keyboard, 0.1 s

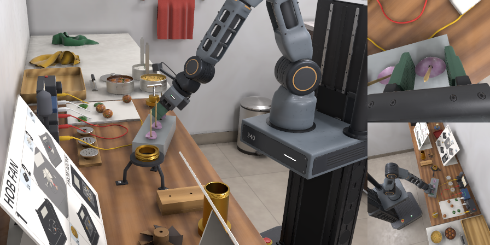R -62 502 1301, -63 76 15, 24 1 97, 47. Base. Camera 576, 1 38 92, 100 -3 0

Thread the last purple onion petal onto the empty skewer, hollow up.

> d1 f1 x3
